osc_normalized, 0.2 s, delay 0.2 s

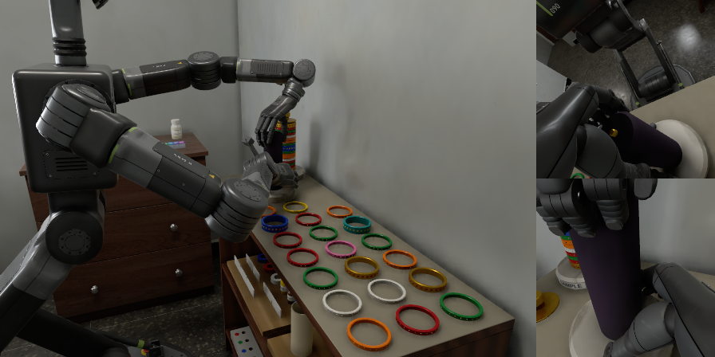R 525 108 44, 0 70 -72, 97 17 16, 96, tips 16 -12 121, 21 105 125, 4 105 125, -12 106 121, -28 103 103. L 528 118 184, 0 0 -100, 98 22 0, 67, tips 17 -6 124, 21 -88 125, 4 -89 125, -13 -87 121, -27 -88 109. Base. Camera 119 -982 475, 32 89 -34, 94 -34 -1

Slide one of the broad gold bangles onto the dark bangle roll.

[0.000, -0.004, 0.028, 0.000, 0.000, 0.000, -1.00, 0.000, 0.000, 0.000, 0.000, 0.000, 0.000, 0.000, 0.000, 0.000, 0.000, 0.000, 0.000, 0.000, 0.000, 0.000, -0.001, 0.002, 0.190, 0.000, 0.002, 0.120, -0.40, -0.007, -0.005, 0.000, 0.000, 0.000, 0.000, 0.000, 0.000, 0.000, 0.000, 0.000, 0.000, 0.000, 0.000, 0.000, 0.000, 0.000, 0.000]
